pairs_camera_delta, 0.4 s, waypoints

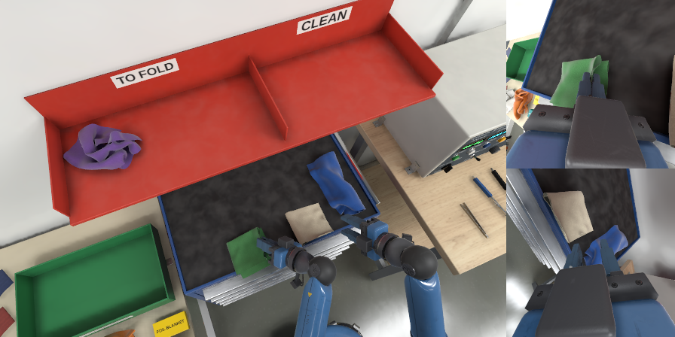R 274 165 884, -47 -22 86, -11 -95 -30, 36. L 28 233 955, -68 -16 72, 73 -10 67, 5. Base. Camera 991, -2 -44 -90

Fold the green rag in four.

R: position x=-1 y=+0 z=+0 | L: position x=+18 y=-8 z=+3 rotation rx=-0.5 ry=+0.5 rz=-0.2 grip=-3 | base forward=+0 left=+0 turn_left=+0.0
